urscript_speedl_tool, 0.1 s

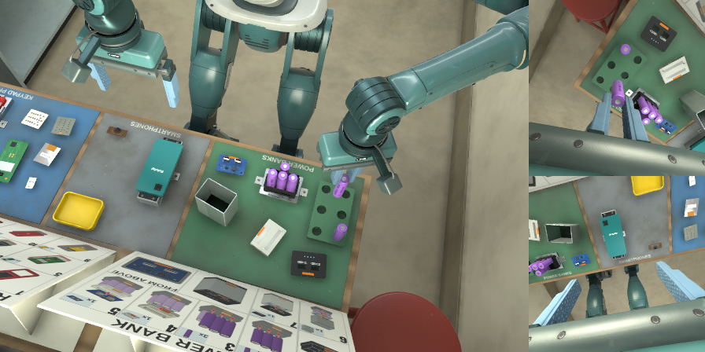R -185 563 431, 0 100 0, -97 0 26, 110. L 163 663 330, 0 100 0, -99 0 -17, 17. Base. Camera 815, 3 90 44, 100 -4 0

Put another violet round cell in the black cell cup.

speedl(in_tool([0.000, 0.000, 0.000, 0.00, 0.00, 0.00]), a=5) # right
rq_move(0) # right
speedl(in_tool([-0.150, 0.141, -0.002, -0.07, -0.04, -0.59]), a=5) # left
rq_move(233) # left
set_base([0.000, 0.000, 0.00])
